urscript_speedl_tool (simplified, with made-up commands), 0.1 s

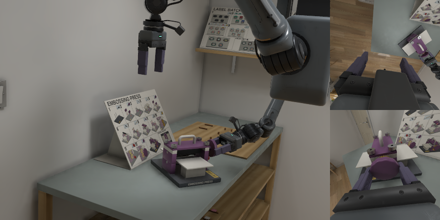R 240 514 1546, -86 27 -42, -44 0 90, 72. L -33 159 1237, 0 100 0, 47 0 88, 94. Base. Camera 1459, 2 23 97, 100 -8 0

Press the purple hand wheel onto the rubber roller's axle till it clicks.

right: speedl(in_tool([-0.005, 0.000, -0.020, 0.00, 0.00, 0.00]), a=5)
right: rq_move(85)
left: speedl(in_tool([0.000, 0.000, 0.000, 0.00, 0.00, 0.00]), a=5)
left: rq_move(0)
set_base([0.000, 0.000, 0.00])
